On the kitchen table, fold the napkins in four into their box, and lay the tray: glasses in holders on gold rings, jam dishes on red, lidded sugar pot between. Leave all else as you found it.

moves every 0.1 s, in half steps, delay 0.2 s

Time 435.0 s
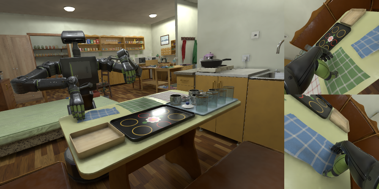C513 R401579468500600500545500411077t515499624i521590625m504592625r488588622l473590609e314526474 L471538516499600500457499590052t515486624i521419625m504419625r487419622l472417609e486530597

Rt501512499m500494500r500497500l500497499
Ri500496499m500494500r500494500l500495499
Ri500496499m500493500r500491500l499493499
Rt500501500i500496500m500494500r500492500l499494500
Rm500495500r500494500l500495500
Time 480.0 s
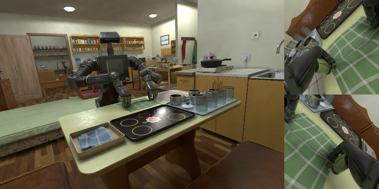C513 R469579501501600500568500427014t515519624i521550626m504548625r487548622l472549610e375532517 L512578530500600499456501590001t515464625i521447626m504450626r488453621l472451609e535552618

R497508500t502522495i499492497m500496498 L500506503t502478492i499514495m501508497
Ri499492497m501495498
Rt501514496i499491496 L501508502500500500500
R496508501 Lt501478492
Rt501514496
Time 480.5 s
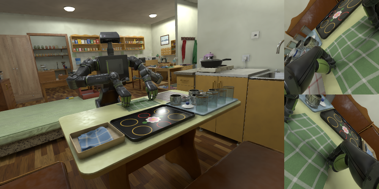C513 R469579502500600500568500427000t516533623i521546624m504546624r487547622l472549610e375532517 L512578530500600500456500590000t516464625i523450626m504450626r488453621l472451609e535552618

hold
L501506502
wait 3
R496504501 L498502501
R497496503498500501500 L498496501
R498484501497500500500 L498484501499500498500
R500470503497500497500 L497470500495500497500
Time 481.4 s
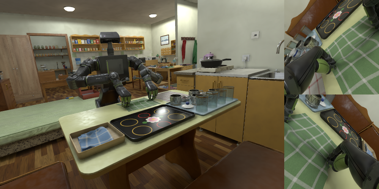C513 R469579502500600500568500427000t516534623i522547625m505546624r487547622l472549610e375532517 L512577530500600500456500590000t516464625i523451625m505450627r488453621l472451609e535552618

R498456504496500495500 L496456501493500495500
R498448504493500495500 L496450501495500497500
R500444503493500495500 L494446500495500497500
R501442502495500494500 L496444498492500497500
R501440502493500492500 L496440498490500495500
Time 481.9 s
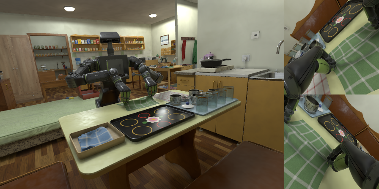C513 R469569502503600496568495427000t516534623i522547625m505545624r487547622l472549610e374530516 L511568530502600496456505590000t516464625i523451625m505450627r488453621l472451609e536549616

R500440503492500494500e495474494 L496440498490500495500
R500440497492500494500e498472494 L496442495490500495500
R502446493493500492500e499478496 L501446492490500495500
R505454482493500492500 L504454480492500497500
R509462471492500494500 L508460469492500497500
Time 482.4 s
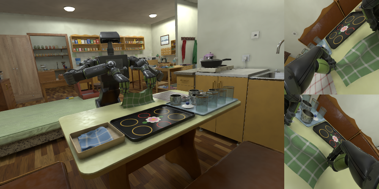C513 R470554501509599489567486427000t516534623i522547625m505545624r487547622l472549610e373524515 L511553528507599487457515589000t516464625i523451625m505450627r488453621l472451609e537545612

R513468457491500492500 L511468455490500495500
R515474447491500492500 L515476447489500494500
R515480441492500494500 L518482442490500495500
R517484440493500492500 L518484442490500495500e492484475
R518490442495500494500 L519488443492500497500
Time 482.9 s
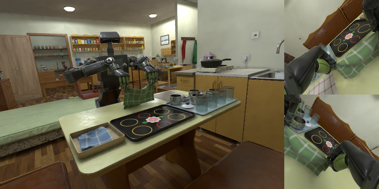C513 R474545488516597482566476429000t516534623i522547625m505545624r487547622l472549610e375521514 L515544515511597478458524587000t516464626i523451625m505450627r488453621l472451609e535540605

R516494443495500497500 L518494444493500498500
R516496446495500497500 L518498444495500497500
R518498444496500495500e520494498 L518500444495500497500
R518498444496500495500 L516498443
R518498442 L518498442494500500500
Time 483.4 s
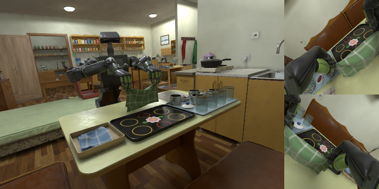C513 R478544474519596478565471430000t516534623i522547625m505545624r487547622l472549610e378521514 L519543501514596474458529586000t516464626i523451625m505450627r488453621l472451609e532537599

R518500444497500497500 L519500443493500498500
R518500447496500495500 L519500446495500497500
R517502453 L517502453
R514504461 L514504461496500498500
R512504471497500500500 L512504471
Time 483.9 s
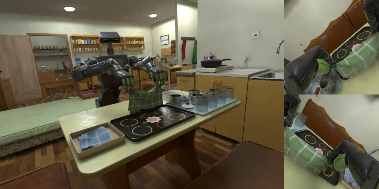C513 R484545457522595476564467431000t516534623i522547625m505545624r487547622l472549610e387519514 L525544484515595471459533585000t516464626i523451625m505450627r488453621l472451609e525532589

R508504479 L510504478
R507502486 L508502488
R505500493 L505500493
hold
L498498501
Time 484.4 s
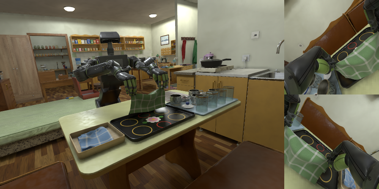C513 R487546451523594475564467431000t516534623i522547625m505545624r487547622l472549610e393519514 L528545478515594470459534585000t516464626i523451625m505450627r488453621l472451609e522531586

R500500503
hold
R500498503
hold
hold
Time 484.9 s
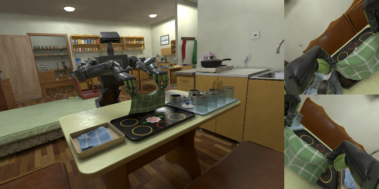C513 R487546451523594475564466431000t516534623i522547625m505545624r487547622l472549610e393519514 L527545478515594469459534585000t516464626i523451625m505450627r488453621l472451609e522531586

hold
L501498504
hold
L503496503
hold
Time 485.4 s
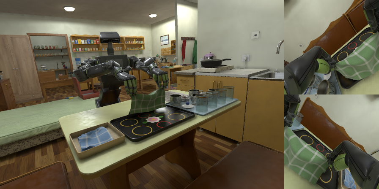C513 R487546451523594475564466431000t516534623i522547625m505545624r487547622l472549610e393519514 L528545478515594470459534585000t516464626i523451625m505450627r488453621l472451609e522531586

L500496503
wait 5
R498496504
R497496508 L497498508
R492498515 L492500515
R487500525 L486500526e512510514
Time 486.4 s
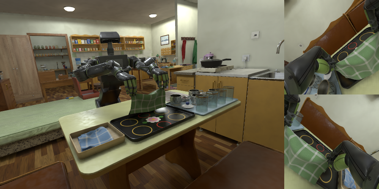C513 R487546451523594475564466431000t516534623i522547625m505545624r487547622l472549610e393519514 L528545478515594470459534585000t516464626i523451625m505450627r488453621l472451609e522531586

R482500534 L479502534e517512520
R477502544499502498500 L475506544
R473506551e455510500 L471506549
R471506552e457506500 L471506552
R473506551 L471508552
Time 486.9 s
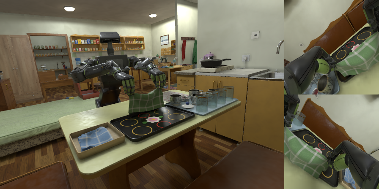C513 R482547459523594474563466431000t516534623i522547625m505545624r487547622l472549610e382522514 L523546486516594469459535584000t516464626i523451625m505450627r488453621l472451609e527536593

R474510552 L470510550
R471510552 L471510552
R470508550499500498500 L471510552498500501500
R471508549 L473510551
R473512551499500498500 L471510549
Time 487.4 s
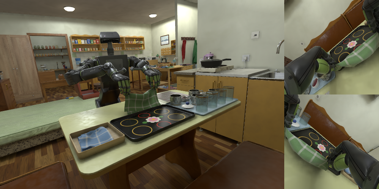C513 R474550473523594474563465431000t516534623i522547625m505545624r487547622l472549610e371525515 L515549500515594469459535584000t516464626i523451625m505450627r488453621l472451609e530542600

R474514549 L473512548499500498500
R474518549499500498500e465508509 L471518549
R473520548 L473522551499500498500
R473522548499498498500 L473524548496500498500e507518529
R474526547497498497500 L474526547e505518530
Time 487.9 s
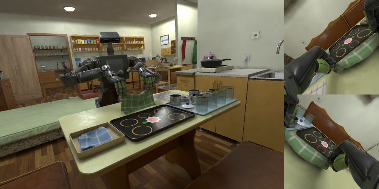C513 R467554484525593473562463431000t516534623i522547625m505545624r487547622l472549610e364528517 L508553511516593467459536584000t516464626i523451625m505450627r488453621l472451609e531547606

R475530544 L476528545499500498500
R476532542499500498500 L477530544499500498500t501477492
R478534541496500498500 L479534543496500498500
R478534538 L479534540
R478536535499500498500 L479536537499500498500m500506497
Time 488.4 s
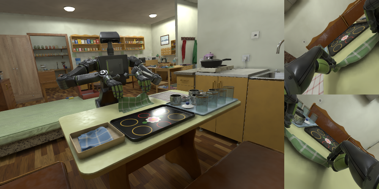C513 R460562497527592471562460432000t516534623i522547625m505545624r487547622l472549610e354534522 L500561524517592464460540583000t516464626i523451625m505452626r488453621l472451609e531555616

R479536534499500498500 L481536536499500498500
R479536534 L482536534
R482530531499500498500 L484530533
R485524529 L484524530
R487516525 L487514525499500498500e502506514
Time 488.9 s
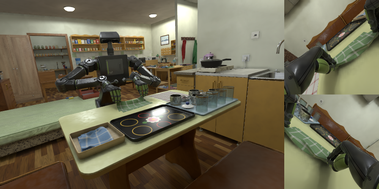C513 R454571505528591469562458433000t516534623i522547625m505545624r487547622l472549610e349538526 L496570533518591463460542582000t516463626i523451625m504453626r488453621l472451609e530560623

R490508516 L492508518
R495504510 L495504510
R498500507 L497502505
hold
hold
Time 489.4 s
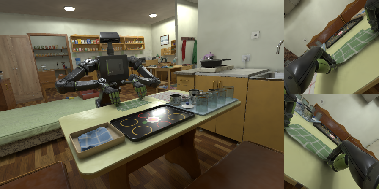C513 R451575510529591469561458433000t516534623i522547625m505545624r487547622l472549610e346541529 L493574538519591462461542582000t516463626i523451625m504454626r488453621l472451609e529562626

R500498500
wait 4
R501500502
L500500500
hold
hold
hold
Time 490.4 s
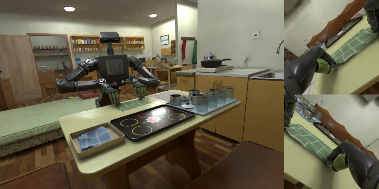C513 R451576511529591469561458433000t516534623i522547625m505545624r487547622l472549610e346541529 L492575538519591462460542582000t516463626i523451625m504454626r488453621l472451609e529562626

hold
R502498499t500512497i498493497m499499499r500502500l500502500 L502498499t500480493i497509497m500502498r500498501l500498500
R503498497t500503499i499505501m499509501r500508500l499507501 L503498497t500492497i498498500m500493500r499491501l499494500
Rt499494501i500517501m499516501r499518500l499518501 Lt499506498i499487500m500485500r499484501l499484501
R502498499t499490501i500519501m500518501r500515500l500519500 Lt499513499i499487499m500483500r500482500l500482500
Ri500516500m500514501r501509499l501513499 L501498502t499515500i499483499m500484499l501488500
Rm500509501r501507500l501506499 Lt500509500i499490500m500491500r501493499l501493499
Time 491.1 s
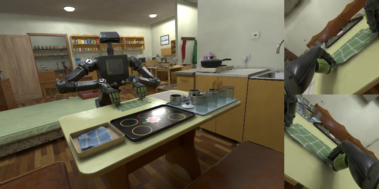C513 R452576510529591469561458433008t515533623i521556626m504556625r487559622l471561611e347541529 L493575538519591462460542582005t515463624i522444626m504443625r487441622l471440610e529562626

Rm500505500 L500498500t500503500i500496500
hold
Ll500499500
Lr500499500l500499500
R500494503 L500494503
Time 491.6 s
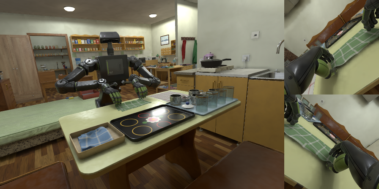C513 R452576510529591469561458433028t515525624i521568625m504569625r488569622l472571610e347541529 L493575537519591462460542582029t515475624i521432625m504431625r488431621l472430609e529562626

R500490503t500499500i500501500m500501500r500501500l500502500 L500490503t500501500i500499500m500499500r500498500l500498500
R498482501e502488493 L500482503
R500476503t500498500i500503500m500502500r500503500l500503500e501484492 L501476502t500502500i500497500m500498500r500498500l500498500
R501470502501498502500i500502500m500502500 L504470502501500502500
R503468500503494503500t500497500i500503500m500503500r500503500l501502500 L508464503503500503500t500502500i500497500m500497500r500498500l500498500
R507468499504488507500m500502500 L517464507507500505500t500502500l500498500
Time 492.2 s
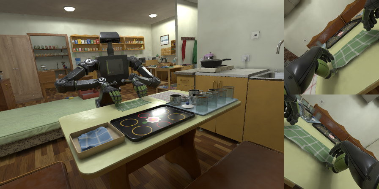C513 R452572510529591469562458433031t515524624i521570625m504570625r488571622l472573610e347538527 L493571538519591462461542582032t515477624i521430625m504430625r488429621l472427609e530561624

R510470496505484509500t500497500i500502500m500502500r500502500l500502500 L526464509510500505500t500503500i500498500m500497500r500497500l500497500
R513472494508480512500 L535464509514500507500r500498500
R514474495509476513500i500502500m500502500r500502500l500502500 L539464511517502507500t500503500i500498500m500498500r500498500l500498500
R514474495509474513500i500501500r500501500 L542464511518500508500
R514476495509474513500t501498500i500501500r500501500l500502500 L540464513518500508500i500498500m500498500r500498500l500498500
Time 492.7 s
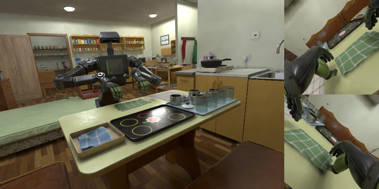C513 R454565509526594476571465439037t514521624i521573625m504573625r488574622l472576610e348532524 L498563539514594469459534585038t515480624i521427625m504426625r488426621l472424609e533556623

R516476494509474513500i500501500m500501500 L542464514518500508500e528462499
R517476495509474513500r500501500 L542466514515500508500t500501500l500498500
R518480500508472512500 L544468517512500505500i500499500r500499500
R520484504505472509500 L547468520510502505500
R518488505504472507500 L550470523510500505500
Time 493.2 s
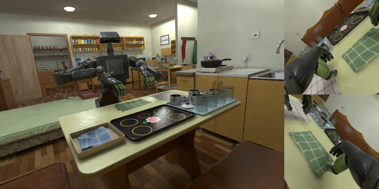C513 R458560508517598489588480456041t515519624i521575625m504575625r488575622l472578610e351523520 L509554543507599484457517589042t514482624i521424625m504424625r488424621l472422609e540547623

R519490507502470506500 L550470523508500503500
R521492508501470507500e525486489 L548472524507500502500
R521492508501470507500e532482488 L551472525505500503500
R519490507501470507500e533490489 L551470525507500505500
R519492507501470507500e535498491 L548472524508500503500
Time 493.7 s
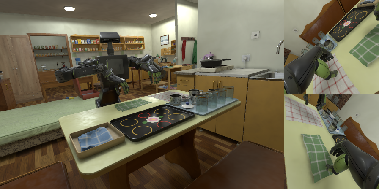C513 R463557509512599497597488481041t515519624i521575625m504575625r488576622l472578610e358519517 L522547549503600493457508590043t514482624i521424625m504424625r488423621l472421609e546540629

R518494505502472506500e533498492 L543474521507500502500
R515494505501478504500 L534478518504500502500
R510494505500486503500 L523484514
R504496505500490503500 L514490509503500500500
L507494505
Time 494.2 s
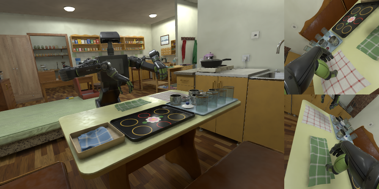C513 R468556511507600500600493507041t515519624i521575625m504575625r488576622l472578610e366517514 L534540555500600499457501590043t514482624i521424625m504424625r488423621l472421609e550534636

hold
hold
hold
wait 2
L496498501
R497498500
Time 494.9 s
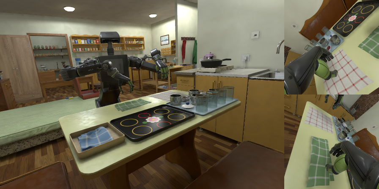C513 R469555511505600500599495511041t515519624i521575625m504575625r488576622l472578610e368517514 L536539556500600500457500590043t514482624i521424625m504424625r488423621l472421609e550533637

hold
hold
hold
R496502498499498498500
R495508491500496497500
R491514481502492496500
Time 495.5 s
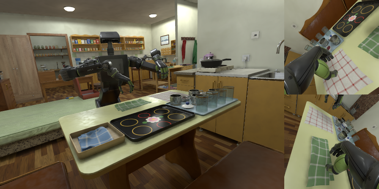C513 R468556511506600500599494512041t515519624i521575625m504575625r488576622l472578610e368517514 L536539556500600500457500590043t514482624i521424625m504424625r488423621l472421609e550533637

R489520472502490496500
R485526465502486493500
R484532461502484490500
R483536456502482490500
R484534458502482493500
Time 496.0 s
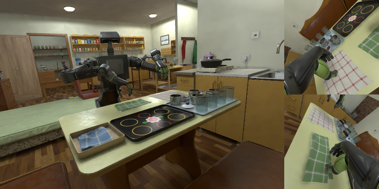C513 R466561504510599502597490520041t515519624i521575625m504575625r488576622l472578610e367521515 L536539556500600500457500590043t514482624i521424625m504424625r488423621l472421609e550533637

R485534462502486493500
R488534468500488494500
R490534477499492496500
R494530484500494497500
R495526491
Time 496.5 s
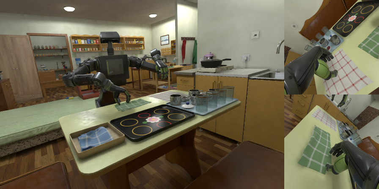C513 R463572493516598506593483533041t515519624i521575625m504575625r488576622l472578610e369529517 L536539556500600500457500590043t514482624i521424625m504424625r488423621l472421609e550533637

R496520495
R497512497
R499506498
hold
hold
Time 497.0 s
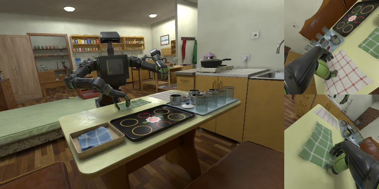C513 R462577491517598506592482535041t515519624i521575625m504575625r488576622l472578610e371531517 L536539556500600500457500590043t514482624i521424625m504424625r488423621l472421609e550533637

hold
R498500501
R500504503
R500506503
R500506503
R498506501
hold
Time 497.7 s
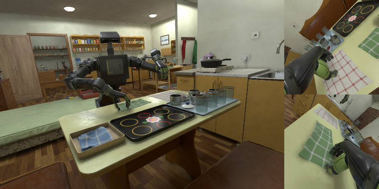C513 R462577491517598506592482535042t515518624i521575625m504575625r488576622l472578610e371532517 L536539556500600500457500590043t514482624i521424625m504424625r488423621l472421609e550533637

R500504500t499500501
R502504499
R503504495
R506504492
R508502491t498498500
R508502488
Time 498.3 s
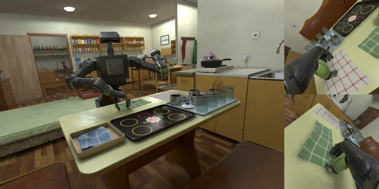C513 R463577490516598506592483534040t516520624i521575625m504575625r488576622l472578610e372532517 L536539556500600500457500590043t514482624i521424625m504424625r488423621l472421609e550533637

R508502488t498497500
R508502488
R508502488
R508502491
R505502493
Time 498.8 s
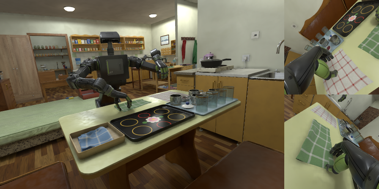C513 R465577487517598506592482534041t515519624i521575625m504575625r488576622l472578610e376531517 L536539556500600500457500590043t514482624i521424625m504424625r488423621l472421609e550533637

R502502496
hold
R500502500
hold
hold
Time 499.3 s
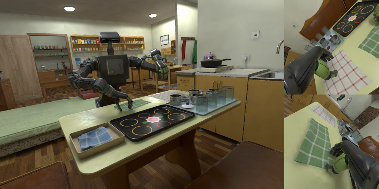C513 R467577485517598506592482534042t515518624i521575625m504575625r488576622l472578610e379531516 L536539556500600500457500590043t514482624i521424625m504424625r488423621l472421609e550533637

hold
R498498501
R498494501
R498484501
R496472501500502500500t500501500
R492464497500506500500t501501500
R484462490500512500500t501502500i500499500r500496500l500496500
R474462486500520500500m500499500r500499500l500499500
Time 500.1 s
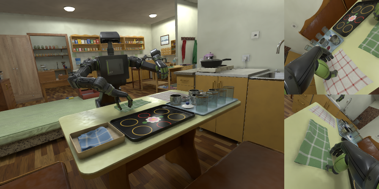C513 R466573485516598506593483533042t514518625i521575625m504575625r488576622l472578610e378529516 L536539556500600500457500590043t514482624i521424625m504424625r488423621l472421609e550533637

R466460482498526501500r500499500l500499500
R462460478500530503500t501506499i500497499m500498499
R458462476500534503500t500501500i500499500m501500500r500499500l500499500
R456462475500534503500t500505499i500497500m500499500
R453464474500534503500t500499500i500501500m500501500
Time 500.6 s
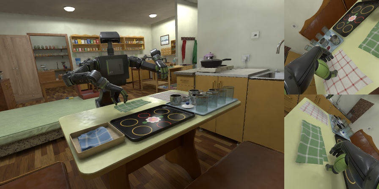C513 R460565480516599502597484516038t515520624i521573625m504574625r488574622l472576610e369526516 L536539556500600500457500590043t514482624i521424625m504424625r488423621l472421609e550533637

R453468474500536503500t500504500i500499500m500499500e457474506
R452476473500536503500t500499500m500501500r500499500l500499500e458474507
R451482471500536503500t500503500i500497500m500499500e461482510
R449490473501534502500t500499500i500499500m500498500e462486512
R447492472501534502500t500503500i500499500m500499500
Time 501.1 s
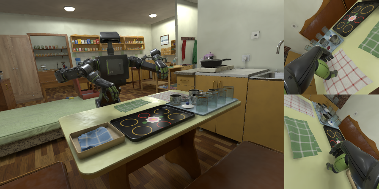C513 R448556473513599498598487483034t515524624i521572625m504574625r488573622l472575610e356519518 L536539556500600500457500590043t514482624i521424625m504424625r488423621l472421609e550533637

R445492471503534503500t500499500m500498500r500499500l500499500
R448492471501534504500
R448494471500536503500m500501500r500499500l500499500
R449494473501536502500m500499500
R447492472501534502500m500501500r500499500l500499500
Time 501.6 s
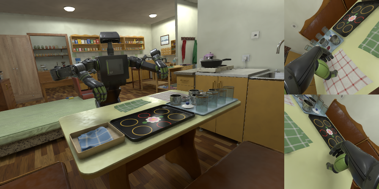C513 R434555464510599496588489453032t515524624i521570625m504571625r488572622l472574610e347516521 L536539556500600500457500590043t514482624i521424625m504424625r488423621l472421609e550534637

R449492473501532504500t500504500i500498500m500499500
R449492473501534504500t500501500i500499500m500498500
R455494476500532503500t500504500i500498500m500499500
R460494479500526503500t500499500i500501500m500498500
R473496487501518502500i500501500l501499500
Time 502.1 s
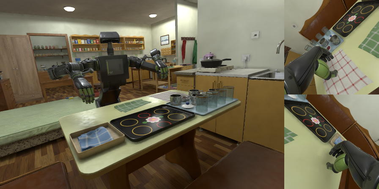C513 R420553456506600495568492427029t515526624i521569625m504571625r488570622l472573610e341514523 L536539556500600500457500590043t514482624i521424625m504424625r488423621l472421609e550534637

R482496492500510500500i500501500
R493496498500504500500
hold
R501498502
hold
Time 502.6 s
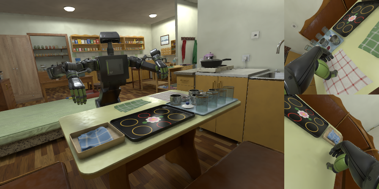C513 R413553452504600495557493418030t515525624i521570625m504569625r488570622l473572610e340513524 L536539556500600500457500590043t514482624i521424625m504424625r488423621l472421609e550534636

hold
hold
hold
R500496503
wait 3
B503500500
B511500500
B523499500
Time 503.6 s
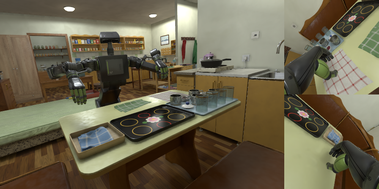C513 R413553452504600495557493418030t515525624i521570625m504569625r488570622l473572610e340513524 L536539556500600500457500590043t514482624i521424625m504424625r488423621l472421609e550534636

B535499500
B545499500
R505504496 B552498500
B556498501
B556498501
